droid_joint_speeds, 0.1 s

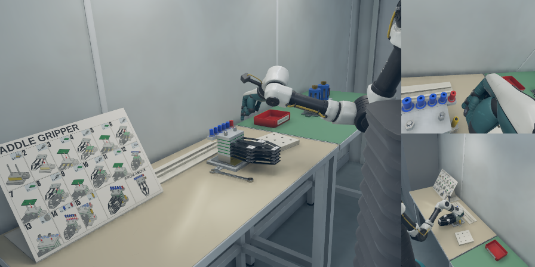R joints 8 20 103 -17 -77 76, 491 -428 1003, 37 -1 -93, 36 -92 16, 0, tips 21 44 81, 18 46 124, 6 44 75, -10 40 66, -22 38 59. Torso joints 463. Base. Camera 383 853 1394, 20 -92 -33, -98 -19 -7

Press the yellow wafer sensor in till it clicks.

[-0.06, -0.13, -0.33, -0.18, 0.37, 0.13, 1.00, 0.000, 0.000, 0.000, 0.000, 0.000, 0.000, 0.000, 0.000, 0.000, 0.000, 0.000, 0.000, 0.000, 0.000, 0.000, 0.000, 0.000, 0.000, 0.00]
